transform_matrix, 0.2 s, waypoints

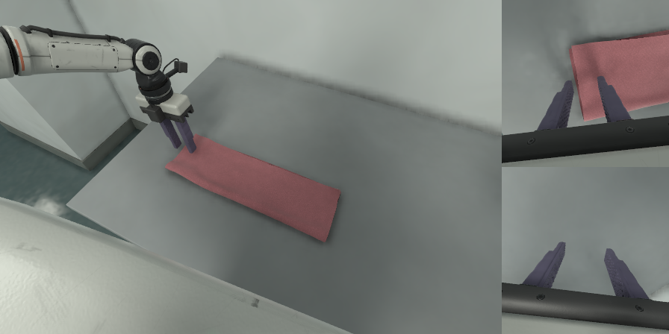R 393 -420 343, 19 -9 -98, 86 49 12, 69. L 502 360 188, -1 -14 -99, -10 -99 14, 43. Base. Head 20 54. Camera 138 25 720, 55 20 -81, 35 -94 0
right matrix: -0.471 0.862 0.188 0.393 0.866 0.493 -0.089 -0.420 -0.169 0.121 -0.978 0.343; gripper: 0.069
left matrix: 0.995 -0.100 -0.011 0.502 -0.100 -0.985 -0.139 0.360 0.003 0.140 -0.990 0.188; gripper: 0.043
base: 0.000 0.000 0.000
head: 0.352 0.950

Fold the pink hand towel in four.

left matrix: 0.995 -0.100 -0.009 0.502 -0.101 -0.985 -0.138 0.361 0.005 0.138 -0.990 0.174
head: 0.344 0.945
